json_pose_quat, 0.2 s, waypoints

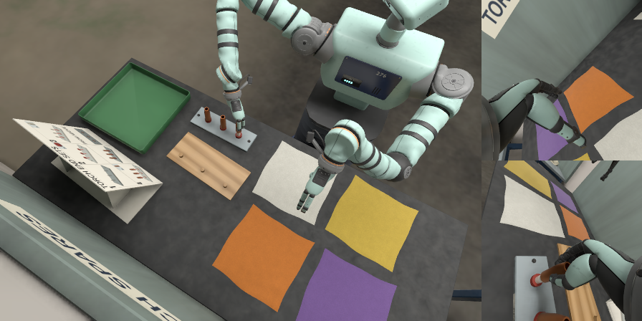R 348 -348 105, 0 1 -100, 74 67 1, 16, tips 13 25 104, 18 54 105, 4 55 105. L 552 -19 267, 0 0 -100, -100 0 0, 81, tips 13 10 103, 18 -89 104, 3 -89 105. Base. Camera 874 -79 1028, -38 -19 -91, -47 88 2
{"right": {"position": [0.348, -0.348, 0.105], "rotation": [0.003, -0.407, -0.913, -0.005], "gripper": 0.016, "thumb": [0.013, 0.025, 0.104], "index": [0.018, 0.054, 0.105], "middle": [0.004, 0.055, 0.105]}, "left": {"position": [0.552, -0.019, 0.267], "rotation": [0.000, -0.707, 0.707, 0.001], "gripper": 0.081, "thumb": [0.013, 0.010, 0.103], "index": [0.018, -0.089, 0.104], "middle": [0.003, -0.089, 0.105]}, "base": [0.000, 0.000, 0.000]}

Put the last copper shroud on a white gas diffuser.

{"right": {"position": [0.348, -0.347, 0.096], "gripper": 0.002, "thumb": [0.014, 0.038, 0.100], "index": [0.018, 0.045, 0.103], "middle": [0.004, 0.050, 0.103]}}
